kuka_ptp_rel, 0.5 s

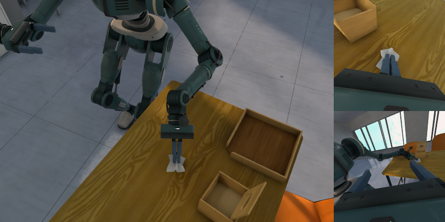R joints 48 22 -21 88 -58 88 -54, 450 -51 1060, -32 95 -7, 95 31 -2, 110. L joints 12 47 -6 95 -159 57 36, 558 493 804, 71 30 -63, 39 -92 0, 3. Torso joints 323. Camera 990 650 1618, -58 -26 -77, -41 91 0

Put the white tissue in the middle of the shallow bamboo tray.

L: PTP_REL {A1 -1.09, A2 2.24, A3 1.94, A4 2.00, A5 2.53, A6 1.37, A7 -0.46}
L: GRIP(4.6)
